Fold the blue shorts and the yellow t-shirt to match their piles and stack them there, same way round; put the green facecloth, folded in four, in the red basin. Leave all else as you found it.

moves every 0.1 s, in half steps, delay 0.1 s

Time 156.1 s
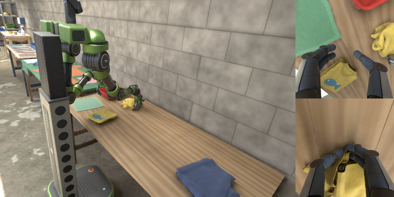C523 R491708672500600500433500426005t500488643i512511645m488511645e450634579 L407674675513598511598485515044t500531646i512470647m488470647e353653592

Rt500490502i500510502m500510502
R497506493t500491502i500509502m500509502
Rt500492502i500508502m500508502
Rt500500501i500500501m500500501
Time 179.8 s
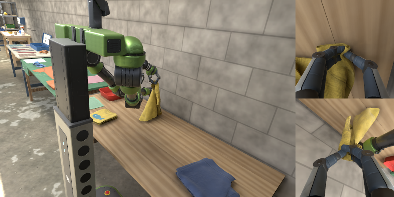C523 R525620616536588530407533514000t500496641i512500643m488508645e485625531 L533708656500600500593500538000t500506642i512494643m488494643e456631591

Li500515493m500515493
Lt500481489
hold
L499502496i500515493
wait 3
R503498492 L499498496
R508500489500498500500 L497494495
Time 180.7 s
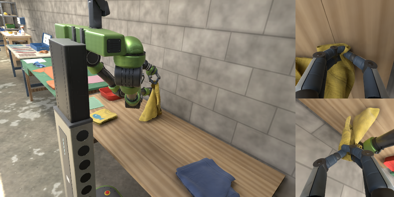C523 R525620616536588530407533514000t500496641i512500643m488508645e485625531 L533708656500600500593500538000t500505642i512494643m488494643e456631591

R515502482 L497486495502502498500
R520502477498496498500 L495478495
R525502471498496498500 L495468495
R530504464498494498500 L495458495502502498500i500515493
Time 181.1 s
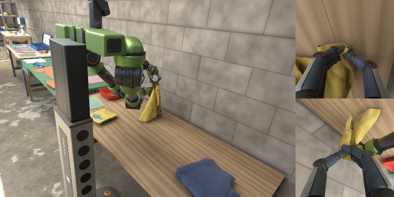C523 R527620615536589530407533513000t500496641i512500643m488508645e485626530 L533707656500600501593500537000t500505642i512495643m488494643e455632590

R537506459498494498500 L495452493502502498500
R546508452498492498500 L493446493503502496500m500515493
R553508447496492497500 L493440493503502496500
R555510444497490495500 L491436491503504494500
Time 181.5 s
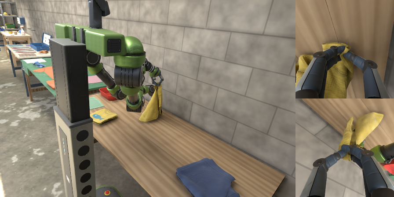C523 R531621610536588530407534510000t500496641i512500643m488508645e488630526 L532702656501600502593498536000t500505642i512495644m488494644e453635588

R560512442497492495500 L491432491505504495500
R560512442497490495500 L491430491505504495500t500480488
R562512441496492497500 L490430488505504495500
R564512439496490497500 L490428488505504493500
